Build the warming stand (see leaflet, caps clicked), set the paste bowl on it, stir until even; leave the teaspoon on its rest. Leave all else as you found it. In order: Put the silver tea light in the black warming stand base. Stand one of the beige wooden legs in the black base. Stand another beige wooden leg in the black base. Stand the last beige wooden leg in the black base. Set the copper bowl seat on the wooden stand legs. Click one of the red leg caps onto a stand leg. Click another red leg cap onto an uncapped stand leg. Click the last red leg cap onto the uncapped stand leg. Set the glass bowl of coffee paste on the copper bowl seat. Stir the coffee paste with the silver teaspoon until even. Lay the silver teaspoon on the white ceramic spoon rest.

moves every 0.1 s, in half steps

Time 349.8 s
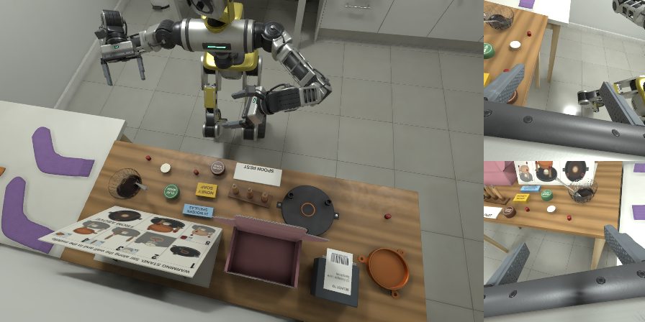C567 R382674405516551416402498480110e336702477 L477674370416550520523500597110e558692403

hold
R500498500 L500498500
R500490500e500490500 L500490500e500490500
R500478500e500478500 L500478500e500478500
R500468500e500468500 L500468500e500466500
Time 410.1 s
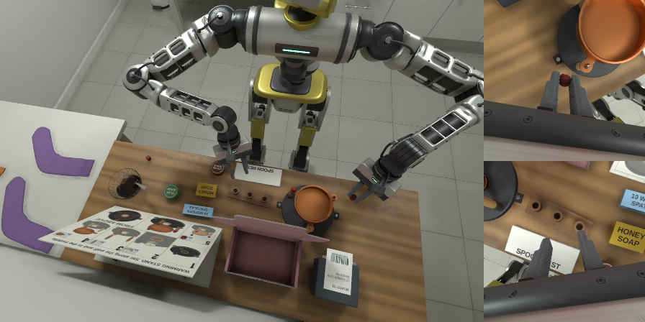C567 R483699322515589457406499466038e413647379 L572695301467591475440500580016e651646357

R388516517496520501500e452478599 L425492518500532500500
R388518517496520501500 L451514512500522500500
R389518523498520500500 L478518507500510502500
R389514529498522500500 L493508502500504502500
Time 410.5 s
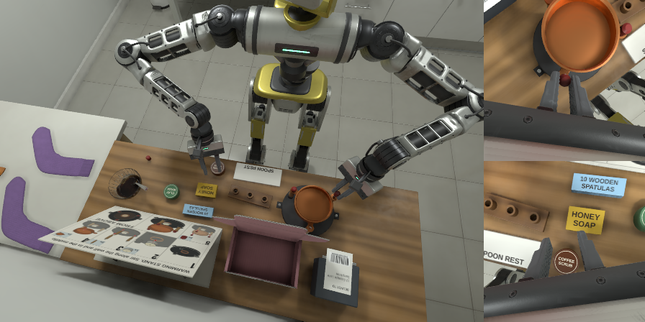C567 R459703327508588453402499480038e405642400 L563696303464591480452500588016e645651350

R392512536496522499500
R395510541496520499500
R394510543498520501500
R393512541498522501500
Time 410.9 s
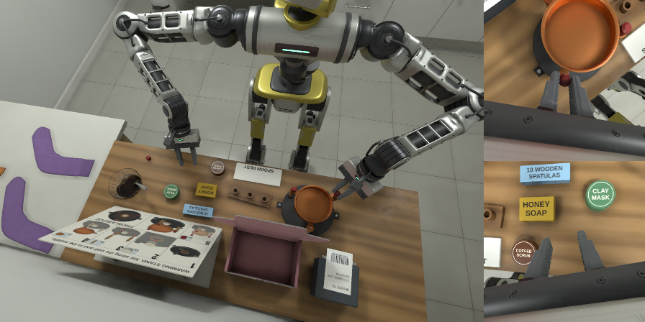C567 R436705336501586450400498496038e403634421 L563696303464591480452500588016e645651351

R391514538496522499500
R390516534496522499500
R391516532496522499500
R391516530498522500500
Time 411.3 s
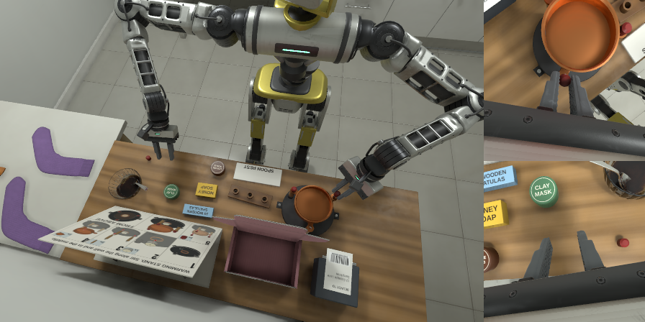C567 R413708343493585448401499512038e406627433 L563696303464591480452500588016e645651351

R391516532498522500500e508490527
R393516530496520499500
R411514525496516501500
R435512521498514500500
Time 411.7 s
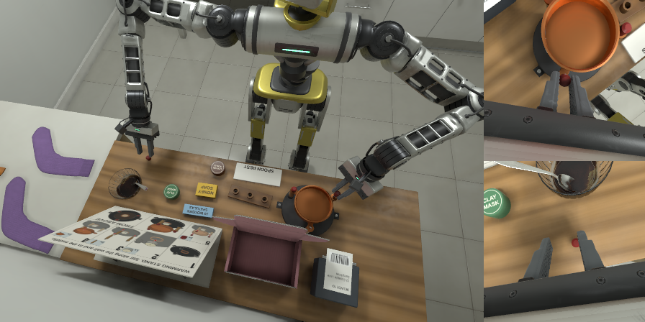C567 R394711348487584447403500524038e407625437 L563696303464591480452500588016e645651351

R462506511500508500500
hold
hold
hold
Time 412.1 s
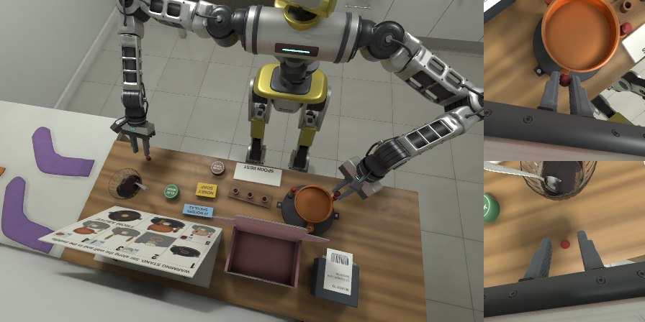C567 R389712350485584448404500528038e407625437 L563696303464591480452500588016e645651351

hold
L500510500500500498500
L500520500
L498524500
L498520500
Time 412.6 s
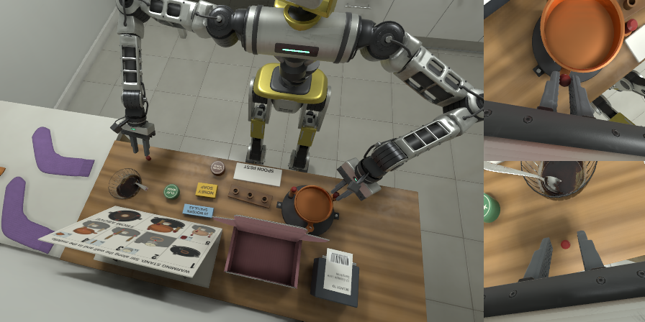C567 R389712350485584448404500528038e407625437 L563699303464591480452500588016e645652351

L500518500
L502518500
L500520500
L500524500
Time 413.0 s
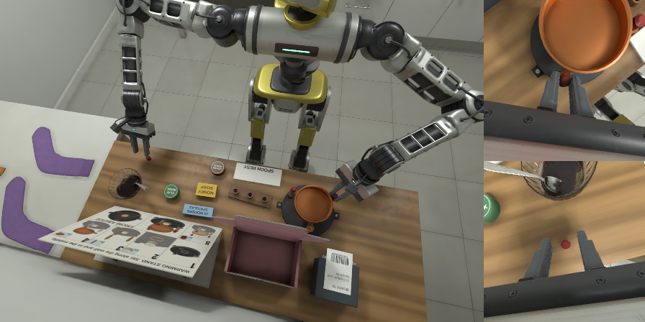C567 R389712350485584448404500528038e407625437 L563703303464591480452500588016e645653351

L501528502
L503534503
L503534503
L503532503
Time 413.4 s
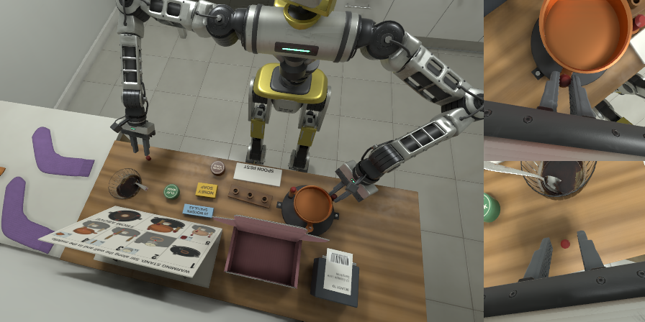C567 R389712350485584447404500528038e407625437 L562703303463590478452501588016e645653352

L503522503
L503510503
L501508502
L501508502
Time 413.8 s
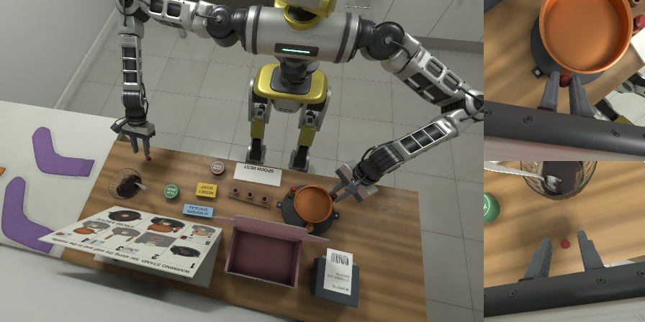C567 R389712350485584448404500528038e407625437 L563703303463591480452500588016e645653351

hold
hold
R500514498
R503532497
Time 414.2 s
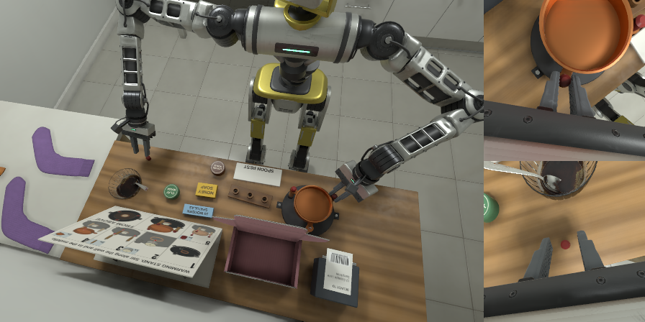C567 R389714350485584448404500528038e407625437 L563703303464591479452501588016e645653351

R505546495
R505552495
R502544499
R500530500
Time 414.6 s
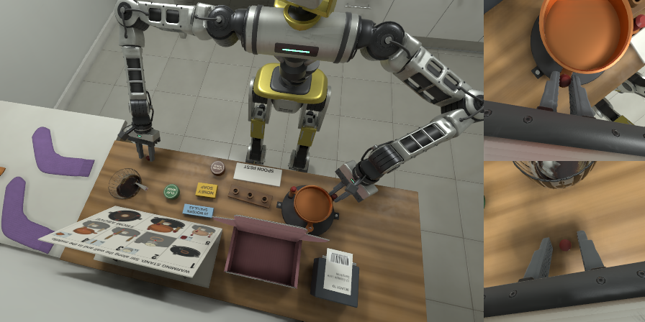C567 R390723349485584448404500528038e405629432 L563703303464591479452501588016e645653351

R500514500
hold
hold
L500500500500500500500
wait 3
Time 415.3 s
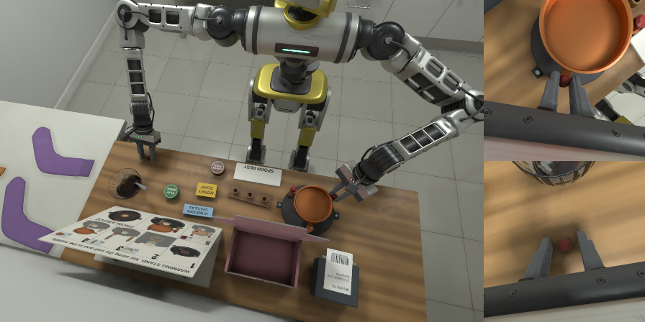C567 R390724349485584448404500528038e405630431 L563703303464591479452501588016e645653351

R500500500500500500462 L500500500500500500522
hold
hold
hold
hold
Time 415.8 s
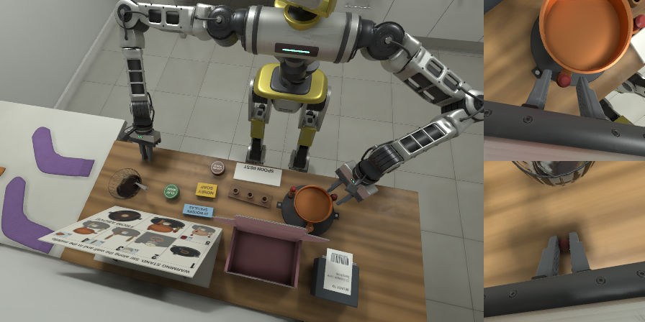C567 R390724349485584448404500528016e405630431 L563703303463591479452501588038e645653351

R502488499 L502490500502500499500
R510472494 L502478500
R536460482500498500500 L507462498499504504500
R566460469500496500500 L517450492497508512500
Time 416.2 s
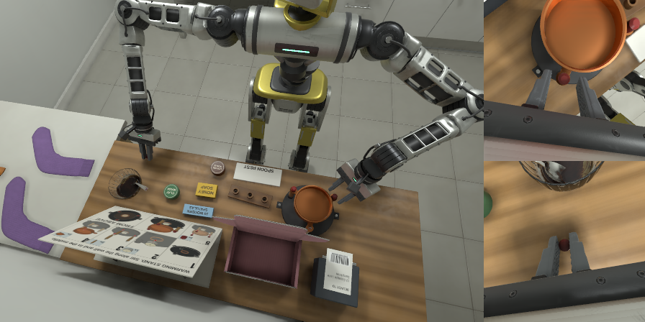C567 R393720347485584448404500527016e405628433 L563699303463591480453500588038e645652351

R587464458500496500500 L536444480495514519500
R594468454500496500500 L555442471492518523500
R597472452500494500500 L569444464491520527500
R598474455500494500500 L573446463491520529500
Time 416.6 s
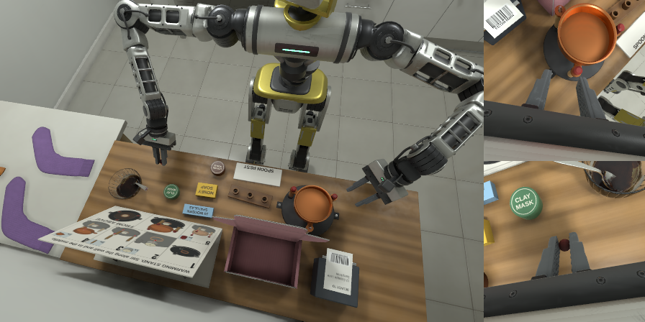C567 R410713339487584447403500525016e404631428 L572688299449584481462498593038e653642360

R599476453498496500500 L576450462491520529500
R599478453498496500500 L576452462491522529500
R599478453500494500500 L576456462491522527500
R599478453500494500500 L573458463491520527500
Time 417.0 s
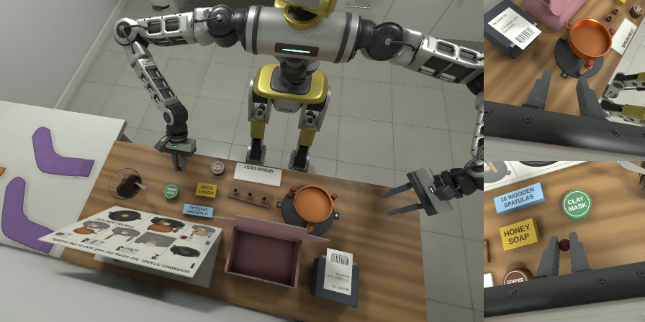C567 R434707328489584446402500520016e403637415 L590676289429569486479498598038e655638364

R599480453500494498500e512528406 L559468472492516523500
R599480453 L542478480494512515500
R598480455500496500500 L523488489496508507500
R598482455500494500500 L509496496
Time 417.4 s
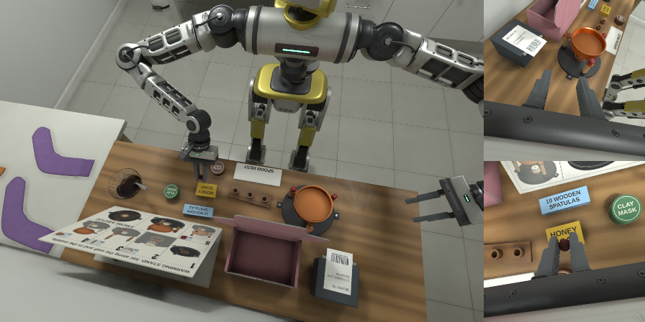C567 R455703318491584446401500517016e407643395 L600671285420559490488500599038e654641361

R599482453500494500500
R599484453500496500500e550516399
R601484453500496500500
R599484453500494500500
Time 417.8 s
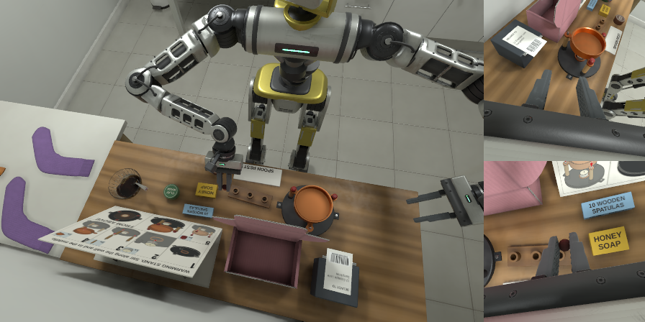C567 R476699308493584446401500514016e417648373 L600671285420559491488500599038e654641361

R601484453498494500500
R601484453498494500500
R599486453e582500428
R599486453500496500500e587492434
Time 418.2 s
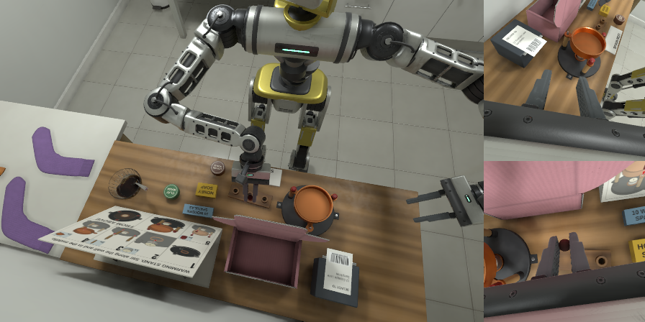C567 R497696298495584446400500510016e434649356 L600671285420559491488500599038e654641361

R601486453500494500500
R601488453500494498500
R601490453499494498500
R601492453498494500500
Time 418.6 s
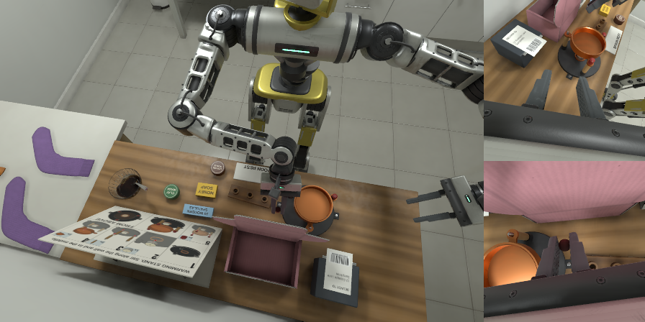C567 R519694288497584446400500506016e454648346 L600671285420559490488500599038e654641361

R599494453498494500500
R596500454
R575510464500496500500
R550518476
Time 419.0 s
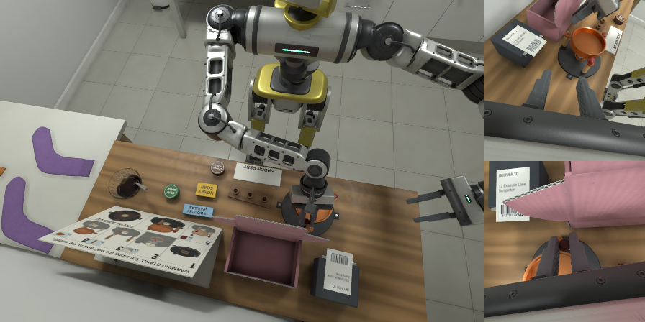C567 R538694279498584446400500503016e475647341 L600671285420559490488500599038e654641361

R524516488
hold
hold
R498500500
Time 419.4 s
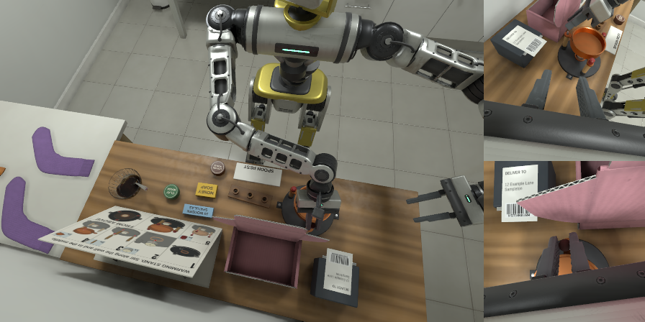C567 R541696277499584446400500502016e479648341 L600671285420559490488500599038e654641361

hold
R500508498
R500520498
R500524500
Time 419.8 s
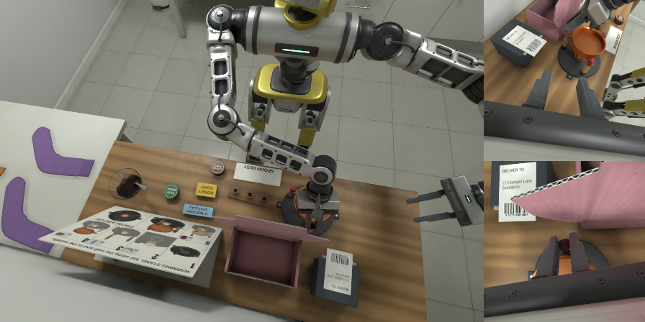C567 R541698277499584446400500502016e479649342 L600671285420559490488500599038e654641361

R500518500
R500516500
R500518500
R500522500
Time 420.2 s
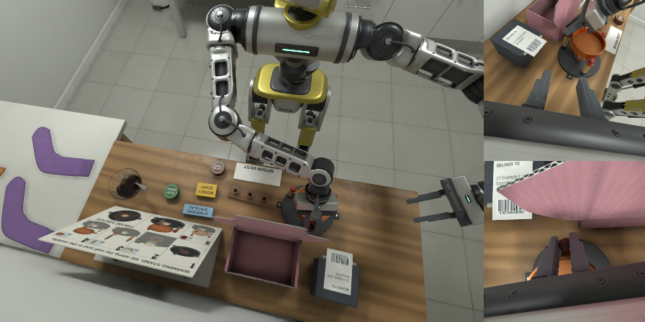C567 R541702277499584446400500502016e479651342 L600671285420559491488500599038e654641361

R500524500
R500526502
R500534502
hold
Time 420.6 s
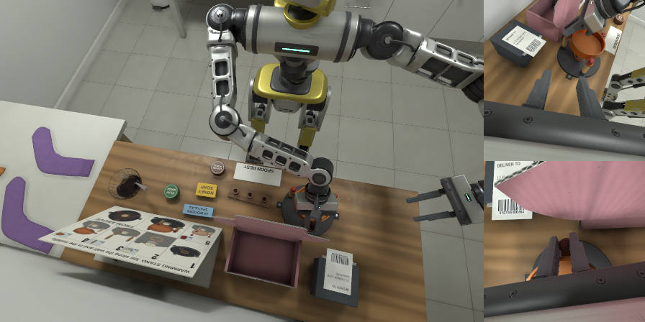C567 R542703277499583444400500502016e480652342 L600671285420559490488500599038e654641361

R498532501504500499500
R498524501
R498512501
R498508501
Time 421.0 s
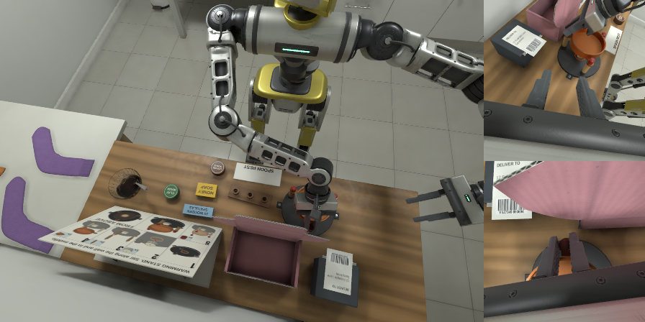C567 R541703277499583444400500502016e479652342 L600671285420559490488500599038e654641361

hold
hold
R500500500500500500500
hold
